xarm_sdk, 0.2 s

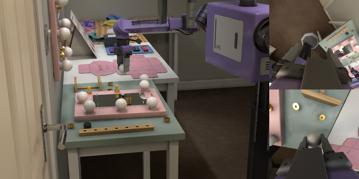R 331 -639 93, 0 0 -100, 25 -97 0, 46. L 419 180 454, 0 0 -100, 46 -89 0, 94. Base. Camera 968 1364 662, -31 -90 -31, -94 33 -2
right.set_servo_cartesian([330.7, -638.6, 93.1, 179.9, -0.2, 14.2])
right.set_gripper_position(415)
left.set_servo_cartesian([419.4, 179.7, 453.5, 179.9, 0.0, 27.6])
left.set_gripper_position(850)
base.move(0.0, 0.0, 0.0)

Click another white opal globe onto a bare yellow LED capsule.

right.set_servo_cartesian([358.5, -588.6, 116.9, 179.9, -0.2, 17.7])
right.set_gripper_position(325)
left.set_servo_cartesian([419.7, 180.2, 453.4, 179.8, 0.0, 27.6])
